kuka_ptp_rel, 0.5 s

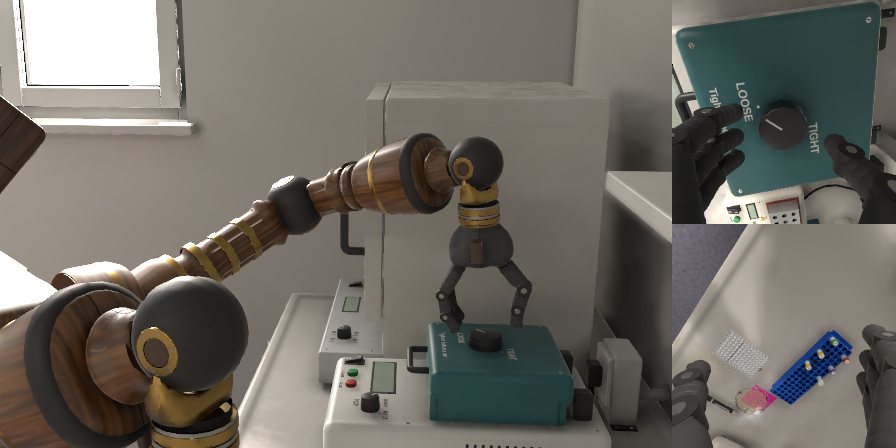R joints 105 -23 12 6 -115 -65, 676 34 224, 0 0 -100, 0 100 0, 126, tips 0 -75 145, 23 74 147, 0 74 147, -23 74 147. L joints 12 113 79 -74 102 22, 401 675 237, 5 9 -99, 83 54 9, 70, tips 0 45 145, 23 -43 147, 0 -43 147, -23 -43 147. Torso joints 613. Camera 1117 -204 653, -75 62 -24, 64 77 0

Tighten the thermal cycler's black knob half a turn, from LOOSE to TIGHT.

R: PTP_REL {A1 -1.05, A2 -0.02, A3 1.98, A4 -0.36, A5 -1.02, A6 0.06}
L: PTP_REL {A1 -4.99, A2 -0.13, A3 -3.19, A4 3.82, A5 -0.11, A6 -2.04}
L: GRIP(43.9)
L: SET_thumb({thumb_x 0.0, thumb_y -13.3, thumb_z 0.8})
L: SET_index({index_x 0.0, index_y 14.5, index_z 0.0})
L: SET_middle({middle_x 0.0, middle_y 14.5, middle_z 0.0})
L: SET_ring({ring_x 0.0, ring_y 14.5, ring_z 0.0})
